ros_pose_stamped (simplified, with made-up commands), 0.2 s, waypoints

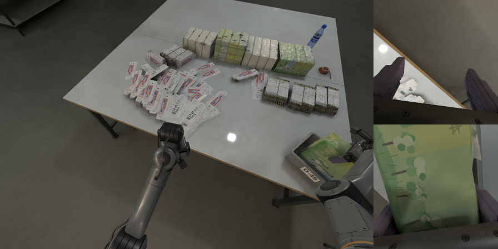R 308 -801 187, 18 6 -98, 39 -92 2, 94. L 462 -19 252, 0 0 -100, 0 100 0, 94. Base. Camera 225 -15 914, 49 -12 -86, -23 -97 0
right_pose: {position: {x: 0.3083, y: -0.8013, z: 0.1871}, orientation: {x: -0.975, y: -0.199, z: -0.096, w: 0.009}}
right_gripper: {position: 0.0940}
left_pose: {position: {x: 0.4624, y: -0.0195, z: 0.2517}, orientation: {x: 0.000, y: -1.000, z: 0.000, w: 0.000}}
left_gripper: {position: 0.0940}
base: {forward: 0.0000, left: 0.0000, turn_left: 0.000}

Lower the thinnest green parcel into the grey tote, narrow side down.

right_pose: {position: {x: 0.3058, y: -0.8041, z: 0.2012}, orientation: {x: -0.976, y: -0.199, z: -0.092, w: 0.014}}
left_pose: {position: {x: 0.4625, y: -0.0198, z: 0.2523}, orientation: {x: 0.000, y: -1.000, z: 0.000, w: 0.000}}
